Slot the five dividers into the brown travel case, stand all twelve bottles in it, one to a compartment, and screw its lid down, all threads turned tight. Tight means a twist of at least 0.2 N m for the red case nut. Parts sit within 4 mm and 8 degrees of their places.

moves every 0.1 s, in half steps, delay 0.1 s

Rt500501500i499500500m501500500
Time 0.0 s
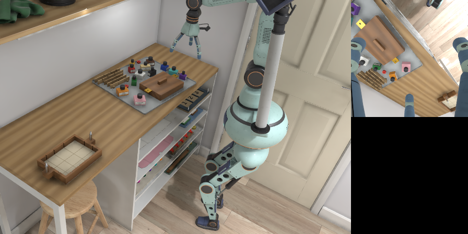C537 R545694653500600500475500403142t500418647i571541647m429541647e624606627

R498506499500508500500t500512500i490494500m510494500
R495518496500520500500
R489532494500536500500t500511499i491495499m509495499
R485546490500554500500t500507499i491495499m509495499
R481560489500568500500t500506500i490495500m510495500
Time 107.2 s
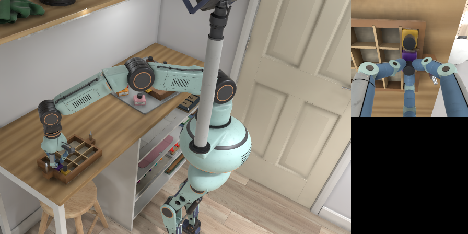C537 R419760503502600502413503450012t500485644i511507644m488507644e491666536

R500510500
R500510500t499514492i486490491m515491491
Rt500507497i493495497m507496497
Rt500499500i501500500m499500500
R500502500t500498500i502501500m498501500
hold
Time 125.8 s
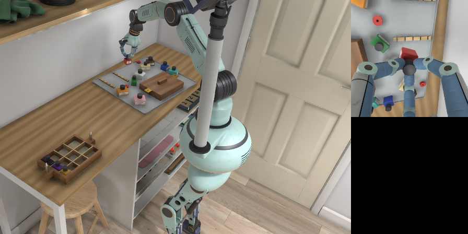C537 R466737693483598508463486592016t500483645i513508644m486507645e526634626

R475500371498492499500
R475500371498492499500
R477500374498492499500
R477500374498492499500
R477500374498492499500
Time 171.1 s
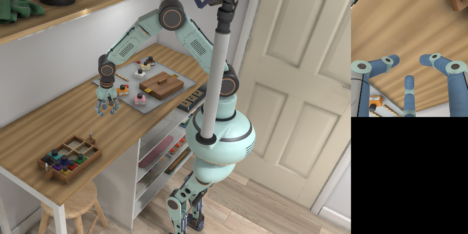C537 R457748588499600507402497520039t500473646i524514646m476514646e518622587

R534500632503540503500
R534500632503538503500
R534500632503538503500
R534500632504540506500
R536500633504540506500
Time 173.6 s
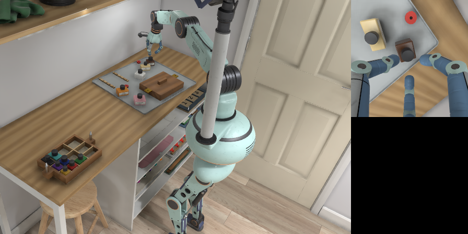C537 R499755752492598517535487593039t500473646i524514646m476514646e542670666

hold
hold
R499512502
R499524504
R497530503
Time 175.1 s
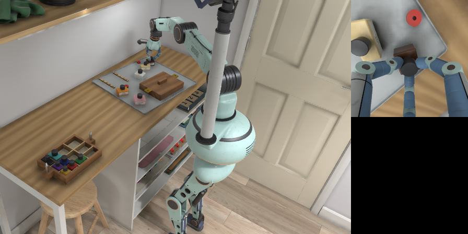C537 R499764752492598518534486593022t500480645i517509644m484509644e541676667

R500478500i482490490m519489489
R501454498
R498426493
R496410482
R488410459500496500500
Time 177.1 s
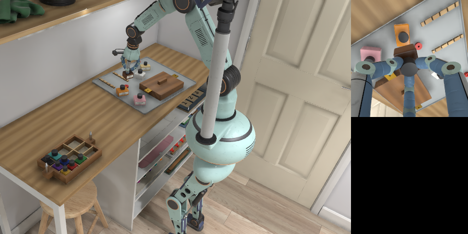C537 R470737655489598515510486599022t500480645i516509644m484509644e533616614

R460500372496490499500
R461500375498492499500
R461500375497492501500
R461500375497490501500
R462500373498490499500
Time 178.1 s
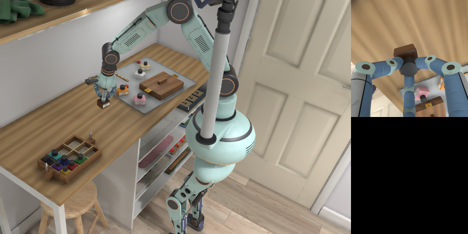C537 R449737585488599512492487599022t500480645i516509644m484509644e522618584

R460500372497490501500
R462500373497490501500
R461500375497490501500
R463500377499490502500
R465502382500490500500
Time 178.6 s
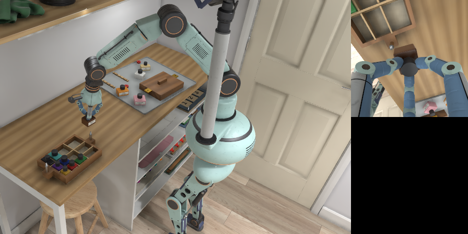C537 R438737550486599510482487598022t500480645i516509644m484509644e515627567

R468506392498492499500i484489491
R472516409497494501500
R477526425499494502500
R482540440499494502500
R485552454
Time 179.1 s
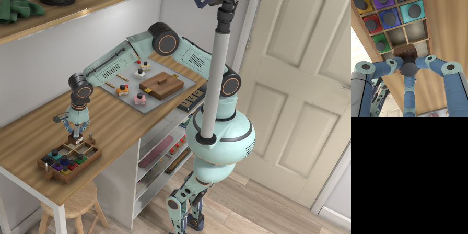C537 R431743526486599509476488596022t500480645i517509644m484509644e509640554

R491552473
R495542490
R499522497
R502506501
hold
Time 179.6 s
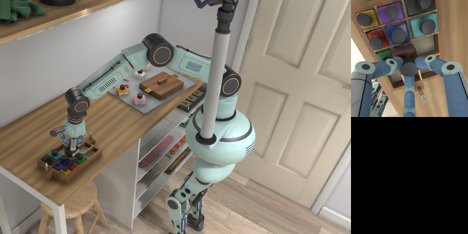C537 R430752522485599509476488596022t500480645i517509644m484509644e506647551

hold
hold
R499504502499502497500
R499510502497504497500
R499512502495504496500
R500510500t500516492i483490491m517488489
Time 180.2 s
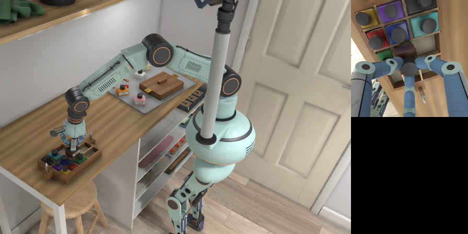C537 R430753522487599508477490597022t500480645i517509644m484509644e505648552

R500508500
R501508498
R500510500
R500510500
R500512500
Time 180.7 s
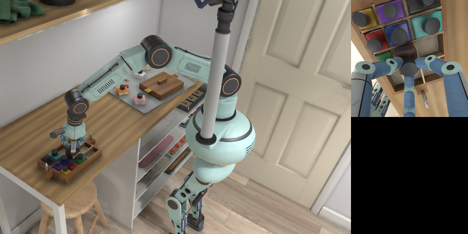C537 R430756522488599507478491597022t500480645i516509644m484509644e505649551

R500512500
R500510500
R500510500
R500510500
R500510500
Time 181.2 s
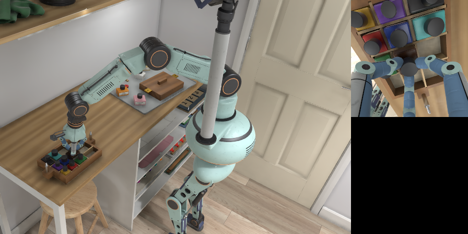C537 R430759522488599507478491597022t500480645i516509644m484509644e504651551

R500508500
R500508500
R500508500t500510495i490494495m511493494
Rt500502499i498499499m502499499
R502500501t500498500i501501500m499501500
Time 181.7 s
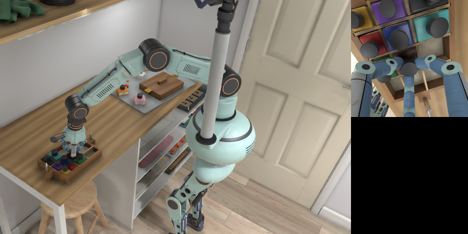C537 R430761522488599507478491597022t500480645i517509644m484509644e503652551

Ri501501500m499501500
Rm499500500
hold
hold
R499478502
R502454507t500499500i501500500m499501500
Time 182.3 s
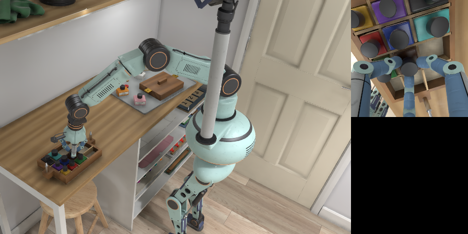C537 R430760522488599507478491597027t500478645i518511644m482510645e504651551

R509442533498504499500t500498500
R519444563498508499500i503501501m497502501
R529462594498512499500t500497501i503502501m496503501
R534484615499514497500t500497501i504503501m496503501
R536496627497516497500i503502501m497502501
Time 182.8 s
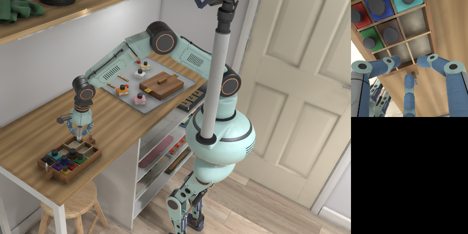C537 R436748542489599506486493599034t500474646i521512645m479512646e509635563

R538500627497516497500t500498501m498501501
R537500629499516497500i501501501
R537500629499516497500
R539500630499516497500
R540500628499516497500
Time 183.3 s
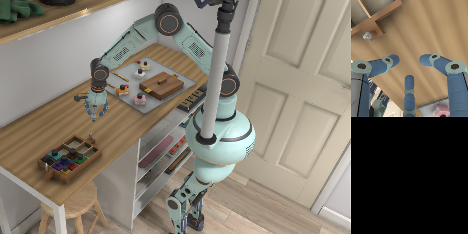C537 R446748578491599504501496600038t500472647i524514646m477513647e515625582

R538500627499516497500
R537500629499516497500
R537500629499516497500
R540500628499516497500
R539500630499516497500
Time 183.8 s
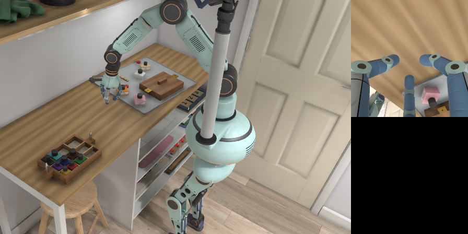C537 R457748613493600503516498599038t500472647i524514646m477513647e520622600

R539500630499516497500
R539500630499516497500
R539500630499516497500
R537500629499516497500
R537500629500516496500
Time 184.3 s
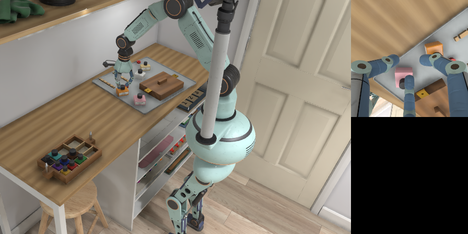C537 R468748649496600501531500595038t500472647i524514646m477513647e525624618

R539500630501516496500
R540500628501516498500
R537500629501516498500
R539500630499516497500
R538500627499516497500
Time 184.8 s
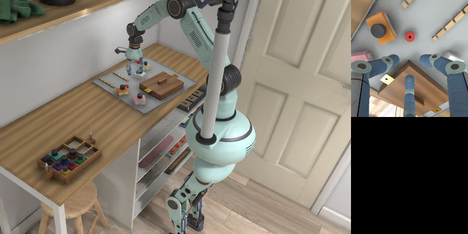C537 R478748684498600500545501589038t500472647i524514646m477513647e529633636

R536502620501516498500
R531512601501512498500
R523522577501510498500
R512532543
R503536516
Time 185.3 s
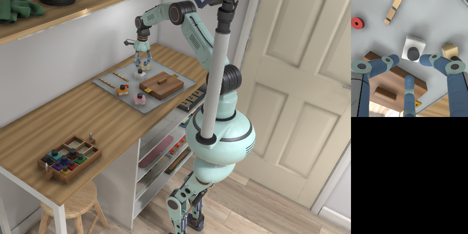C537 R485753708500600499554501584038t500472647i524514646m477513647e531646649

R499524502
hold
hold
hold
R500516500
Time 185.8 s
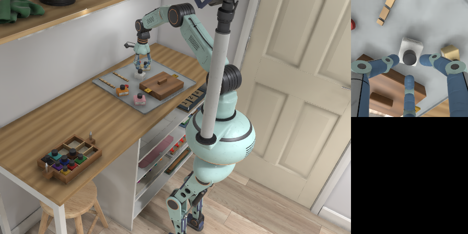C537 R485756709500600500554500584038t500472647i524514646m477513647e531648650

R497532501t500506500i495497500m505497500
R497538501t500503499i498499499m502499499
R500534500t500508497i490494496m510494496
R500518500t500505500i496498500m504498500
R500506500t500502501i498499501m500500501
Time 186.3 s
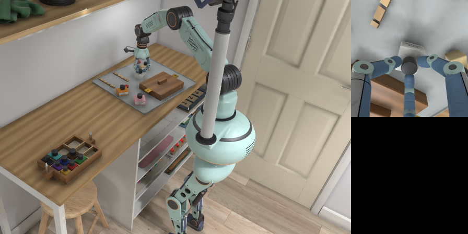C537 R485764709500600500554500584025t500479645i517510645m483510645e530653651

Rt500499500i499500500m501500500
Rt500507496i489493494m511493494
Rt500514493i482489489m519489489
Rt500510496i487492493m514492493
R500496500t500510495i487493493
R498478499m514493493
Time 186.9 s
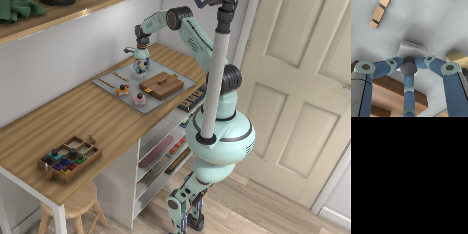C537 R485764709500600500554500584022t500480645i516509645m484509645e530653651

R496454494500496500500t500511495i486492492m514493492
R490432475500488500500m515492492
R483422453500480500500t500512494i484491491m516491491
R473436428500468500500t500514493i482490489m518490489
R465456406500456500500t500515493i481489489m519490489
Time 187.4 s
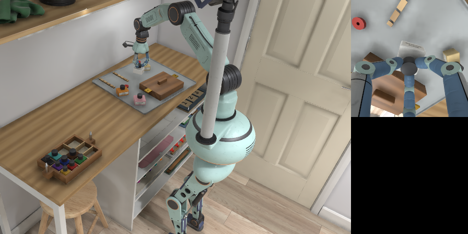C537 R482748702499600500544500590022t500480645i516509645m484509645e530639643

R458478388500446500500
R454492378498442499500
R453500376498442499500
R451500373500440500500
R451500373500440500500
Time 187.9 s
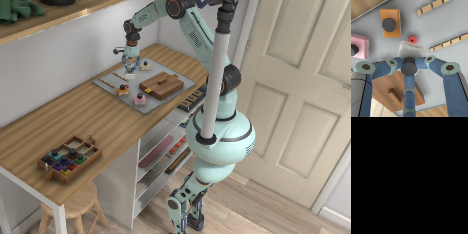C537 R469744666499600501487499599022t500480645i516509645m484509645e526628625

R451500373500440500500
R451500373498440499500
R452498371498440499500
R452500371500440500500
R451500373499440502500
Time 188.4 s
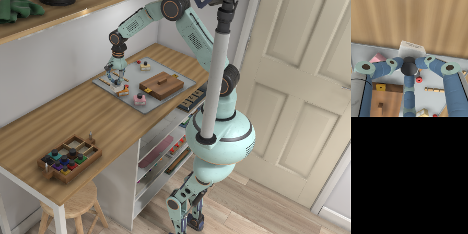C537 R457744634499600501440499580022t500480645i516509645m484509645e519625609

R452500371500440500500
R453500374500442500500
R451500373500440500500
R451500373498440499500
R451500373498442499500
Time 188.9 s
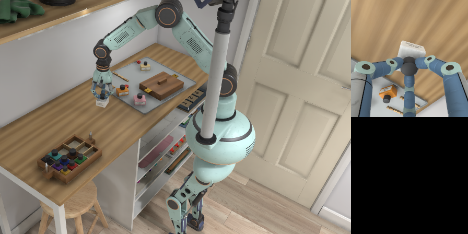C537 R444744599499600501406499534022t500480645i516509645m484509645e512629592

R452498371499440502500
R454500372499440502500
R453500374500442500500
R451500373500440500500
R453500376500440500500
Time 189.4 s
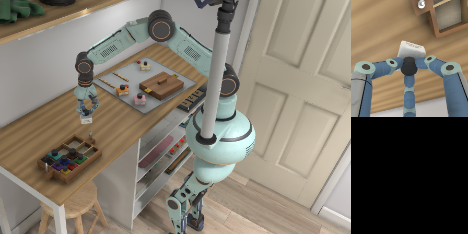C537 R431744564499600501403499478022t500480645i516509644m484509645e505639574

R453500376500442500500
R457502381499446502500
R463510399499452502500
R471520423499464502500
R482532457499480502500
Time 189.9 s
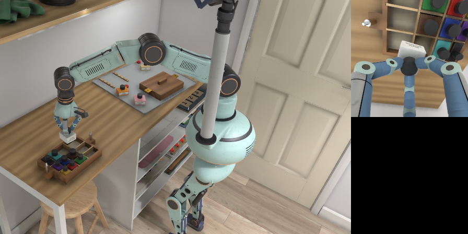C537 R420746533499600501426500433022t500480645i516509644m484509645e498658558

R493538485499492502500
R499524497
R501506503500500500500
R499498502
hold
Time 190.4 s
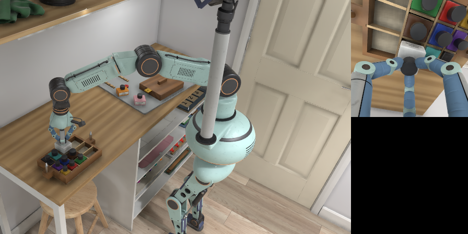C537 R418752529498600501430499428022t500480645i516509645m484509645e497663557

hold
R500500500
R498504499499502497500
R497508501498502495500
R497510501
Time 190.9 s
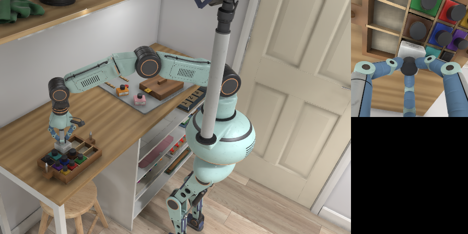C537 R418753529500600500430500429022t500480645i516509645m484509645e496665557

R500510500499500497500
R500510500
R500510500
R500510500
R500510500
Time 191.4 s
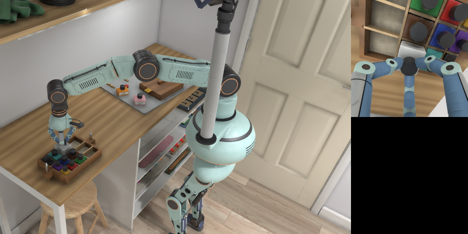C537 R418756529501600500430501429022t500480645i516509645m484509645e496668557

R500512500
R500510500
R500510500
R500512500
R499510502
